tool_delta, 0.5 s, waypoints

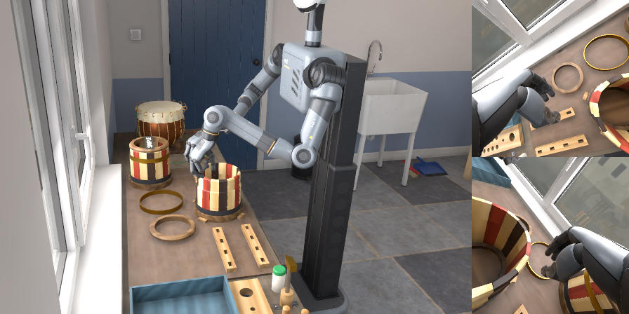R -152 776 1741, -11 99 -8, -77 -13 -63, 23, tips 17 27 124, 25 67 125, 6 66 124, -13 40 67. L -89 699 1482, 33 93 15, 85 -37 37, 34, tips 17 -22 123, 26 -72 125, 6 -72 124, -13 -40 66. Base. Camera 980, 1 40 92, 100 -3 0

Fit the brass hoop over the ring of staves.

R432538617530501488501t500500500i500500500m500500500r500500500 L499500499500500500500t500500499i500500500m500500500r500500500 B500500500
